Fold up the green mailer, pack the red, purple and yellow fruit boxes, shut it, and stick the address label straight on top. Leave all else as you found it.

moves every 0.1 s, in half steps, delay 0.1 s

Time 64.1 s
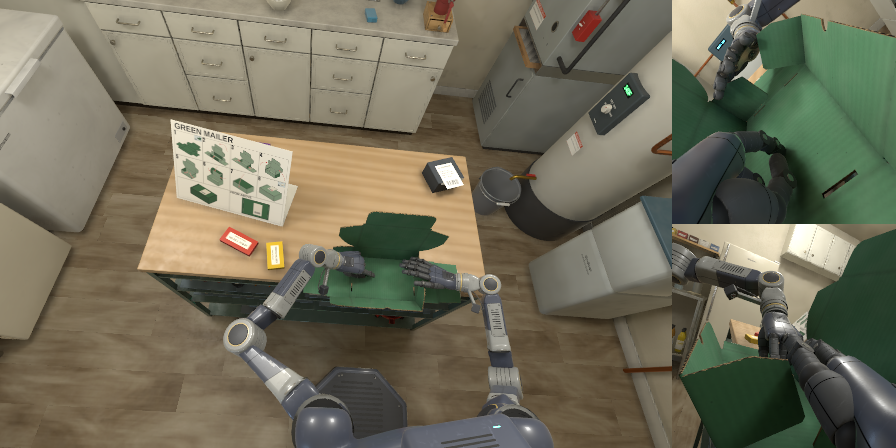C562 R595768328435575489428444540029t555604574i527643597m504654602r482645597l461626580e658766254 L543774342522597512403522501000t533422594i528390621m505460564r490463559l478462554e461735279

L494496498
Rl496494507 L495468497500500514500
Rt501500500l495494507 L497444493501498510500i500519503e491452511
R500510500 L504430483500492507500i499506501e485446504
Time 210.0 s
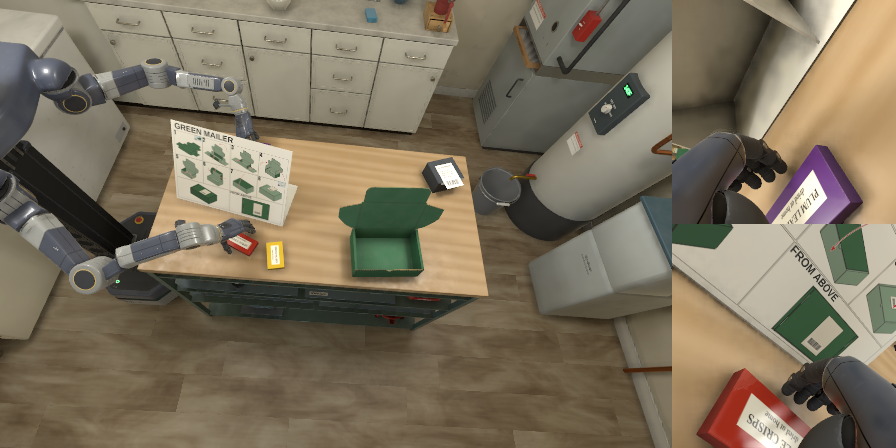C562 R437769366521597488548500588085t515497624i521597625m504597625r488597622l473596607e346738321 L438769475545589496509500600079t515500624i521406625m504406625r488405622l473405607e345723518

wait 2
R498498499
hold
Rt500508500i500491500m500491500r500493500l500496502 Lt500492500i500508500m500508500r500508500l500507502
Rt500512500i500487500m500488500r500489500l500492503 Lt500488500i500512500m500512500r500511500l500511502
Rt500511500i500487500m500488500r500489500l500492503 Lt500488500i500512500m500512500r500511500l500510501
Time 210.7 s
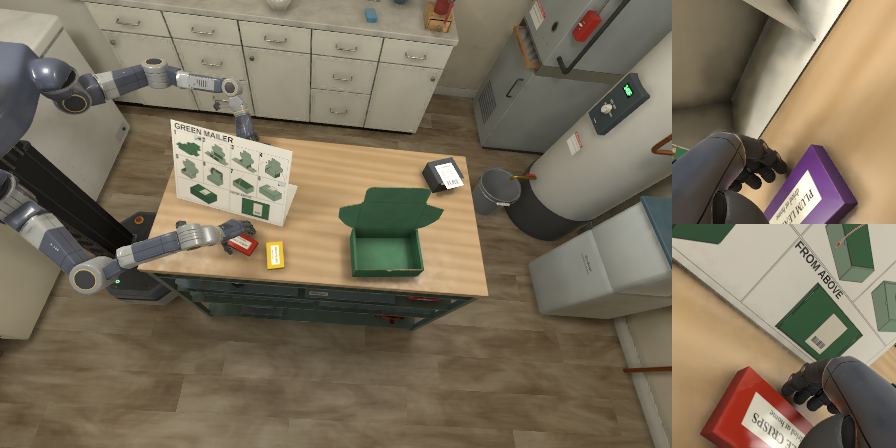C562 R437770366521597488548500588081t515499625i521595625m504595625r488596622l473597606e346738321 L438769474545589496509500600076t515499624i521408625m504408625r488407622l473407608e345723518

Rt500511500i500487500m500488500r500489500l500490502 Lt500489500i500512500m500512500r500512500l500512500
Rt500511500i500494500m500494500r500489500l500488500 Lt500490500i500510500m500507500r500511500l500505500
Rt500498500i501499500m501500500r500495500l500496500 Lt500502500i501500500m500501500r500506500l500504500
Rt500513499i500494500m500498499r500499499l500497500 Lt501487498i500505499m500502499
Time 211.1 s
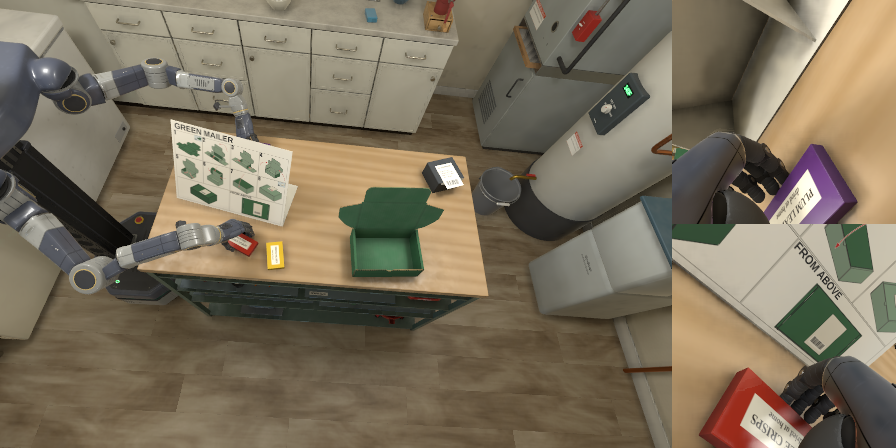C562 R437770366522597488548500588057t515510625i520581625m504581626r488581622l473583610e346738321 L438769474545589496509500600051t515488625i521421626m504421626r488423622l473422609e345723518

Rt501528495i500486498m500493498r500497499 Lt502472494i500513498m500506498
Rt502540490i500480497m500490498r500495499l500497500 Lt503461489i499520496m500510497
Rt502537491m501489498 Lt503464490m500511497
Rt502538490i500476496m501486498l500496500 Lt503463489i499524495m500515497r500504500l500504500
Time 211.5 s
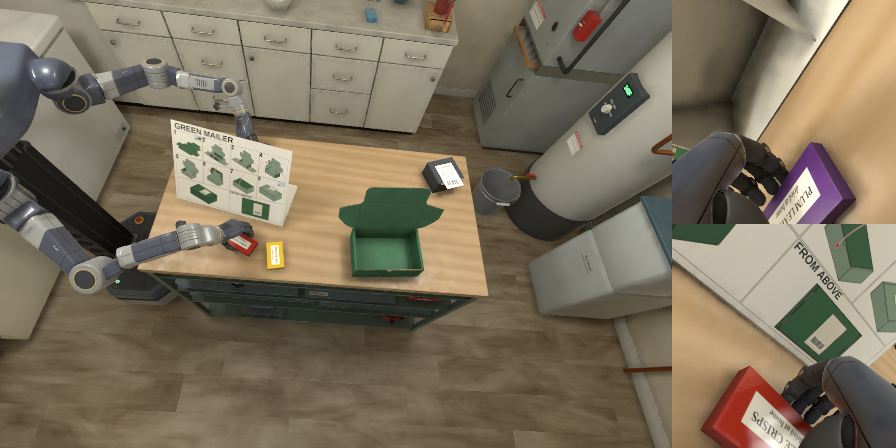C562 R437770366522597488548500588054t516513624i521581625m504582625r487581622l473580610e346738321 L438769475545589496509500600049t515484624i521420625m504421625r488425622l473423609e345723518

Rt501537491
Rt501535491i500478496 Lt503464490i500524495m501514497
Rt500532493i500481497m500488498 Lt503466491i500522496m501513498
Rt500529494i500483498m500490498r501496500 L498500499t502468492i500521496m501512498
